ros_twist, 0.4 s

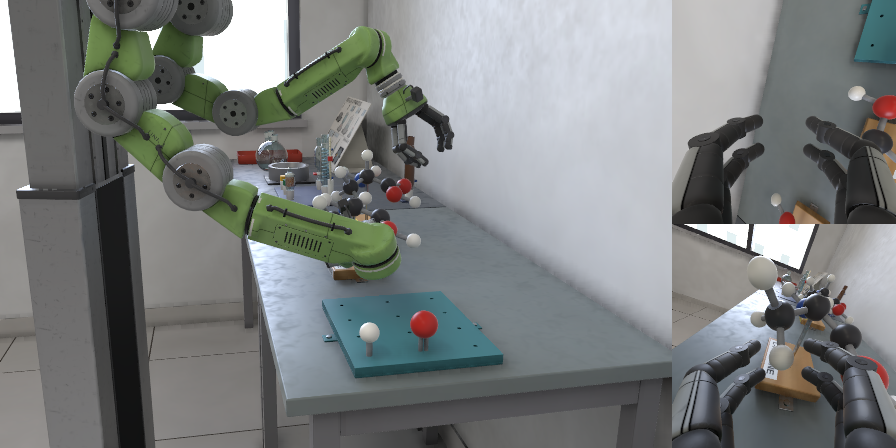R 397 43 72, -22 95 -22, 90 28 34, 47, tips 19 -33 146, 18 30 147, -18 28 147, -18 -31 146. L 569 152 236, 54 -5 -84, -78 -42 -47, 47, tips 18 31 146, 18 -31 146, -18 -31 146, -18 31 146. Base. Camera 448 -1222 444, -6 96 -26, 100 6 0

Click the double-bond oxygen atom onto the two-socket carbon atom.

right_twist: {linear: {x: 0.008, y: -0.135, z: 0.036}, angular: {x: -0.07, y: -0.21, z: -0.19}}
right_gripper: {position: 0.046}
right_thumb: {thumb_x: -0.001, thumb_y: 0.010, thumb_z: 0.000}
right_index: {index_x: 0.000, index_y: -0.003, index_z: 0.000}
right_middle: {middle_x: 0.000, middle_y: 0.000, middle_z: 0.000}
right_ring: {ring_x: 0.000, ring_y: 0.008, ring_z: 0.000}
left_twist: {linear: {x: 0.000, y: 0.000, z: 0.000}, angular: {x: 0.00, y: 0.00, z: 0.00}}
left_gripper: {position: 0.047}
left_thumb: {thumb_x: 0.000, thumb_y: 0.000, thumb_z: 0.000}
left_index: {index_x: 0.000, index_y: 0.000, index_z: 0.000}
left_middle: {middle_x: 0.000, middle_y: 0.000, middle_z: 0.000}
left_ring: {ring_x: 0.000, ring_y: 0.000, ring_z: 0.000}
cmd_vel: {linear: {x: 0.000, y: 0.000}, angular: {z: 0.000}}
